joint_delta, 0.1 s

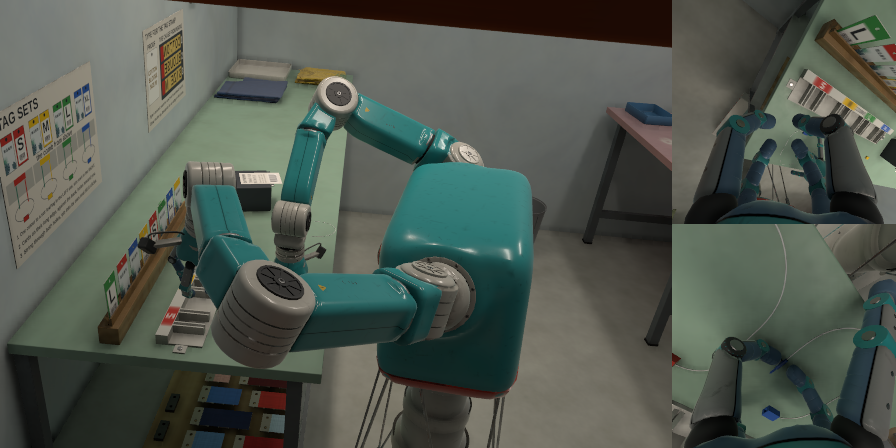R joints 121 21 -110 106 -69 51 172, 354 2 0, 0 -1 -100, -22 97 -1, 13, tips 0 -13 111, 96 0 108, 0 13 111, -95 0 110. L joints 102 84 -74 119 -71 79 57, 434 260 196, 20 -18 -96, 98 -1 21, 30, tips 0 22 123, 21 0 123, 0 -21 123, -21 0 123. Torso joints 309. Base. Camera 21 1063 788, 20 -86 -46, -96 -26 8

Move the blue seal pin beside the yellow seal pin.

R499498499499499499502501t500499501i500500500m500501500r496500496 L500500500500500500500501t500501500i500500500m500500500r500500500 B500500500
